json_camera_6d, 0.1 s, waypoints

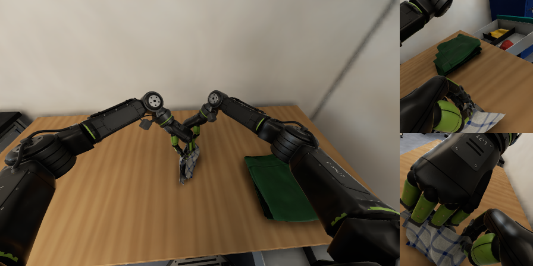R -41 40 676, -3 85 53, -99 -8 8, 0, tips 16 47 121, 21 59 126, 5 56 125, -12 52 122, -28 53 109. L -66 84 582, -3 86 52, -99 -8 7, 0, tips 16 -47 121, 23 -59 125, 4 -56 124, -13 -53 122, -28 -55 109. Base. Head -6 46. Camera 1418, 0 -69 -72
{"right": {"position": [-0.041, 0.040, 0.676], "rotation": [-0.111, 0.522, -0.846, -0.993, -0.084, 0.078], "gripper": 0.000, "thumb": [0.016, 0.047, 0.121], "index": [0.021, 0.059, 0.126], "middle": [0.005, 0.056, 0.125], "ring": [-0.012, 0.052, 0.122], "little": [-0.028, 0.053, 0.109]}, "left": {"position": [-0.066, 0.084, 0.582], "rotation": [-0.107, 0.509, -0.854, -0.994, -0.083, 0.074], "gripper": 0.000, "thumb": [0.016, -0.047, 0.121], "index": [0.023, -0.059, 0.125], "middle": [0.004, -0.056, 0.124], "ring": [-0.013, -0.053, 0.122], "little": [-0.028, -0.055, 0.109]}, "base": [0.000, 0.000, 0.000], "head": [-0.099, 0.800]}

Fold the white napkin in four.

{"right": {"position": [-0.040, 0.040, 0.679], "rotation": [-0.109, 0.521, -0.846, -0.994, -0.081, 0.078], "gripper": 0.000, "thumb": [0.019, 0.067, 0.111], "index": [0.020, 0.042, 0.119], "middle": [0.005, 0.049, 0.121], "ring": [-0.012, 0.052, 0.122], "little": [-0.027, 0.054, 0.110]}, "left": {"position": [-0.065, 0.084, 0.583], "rotation": [-0.103, 0.509, -0.855, -0.994, -0.080, 0.072], "gripper": 0.000, "thumb": [0.019, -0.066, 0.111], "index": [0.020, -0.042, 0.118], "middle": [0.005, -0.051, 0.122], "ring": [-0.013, -0.053, 0.122], "little": [-0.028, -0.055, 0.109]}, "base": [0.000, 0.000, 0.000], "head": [-0.097, 0.800]}
